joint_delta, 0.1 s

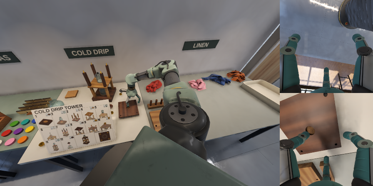R joints 75 70 -103 84 109 -72 126, 435 -501 62, 0 4 -100, -1 -100 -4, 101, tips 0 -58 147, 50 29 147, -51 29 147. L joints 110 26 67 127 32 109 79, 95 539 373, 0 0 -100, 0 -100 0, 142, tips 0 82 147, 71 -41 147, -71 -41 147. Torso joints 415. Base. Head -57 43. Camera 70 -70 695, 40 -61 -69, -84 -55 0

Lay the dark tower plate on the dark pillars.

R494495500493499506495501t500500500i500500500m500500500 B500500500
